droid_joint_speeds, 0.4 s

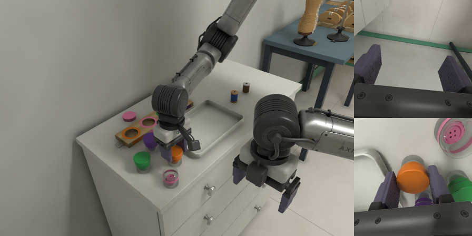R joints 7 26 -19 93 27 -91 111, 424 -301 49, 0 0 -100, 100 -3 0, 48. L joints 35 8 -60 88 34 -100 60, 449 -16 142, 0 0 -100, 0 100 0, 94. Torso joints 522. Base. Camera 823 136 618, -55 -57 -61, -69 72 -5

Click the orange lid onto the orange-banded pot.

[0.01, 0.00, 0.00, 0.02, 0.00, -0.02, 0.01, 0.59, 0.00, 0.00, 0.00, 0.01, 0.00, 0.00, 0.00, 0.00, -0.002, 0.000, 0.000, 0.000]
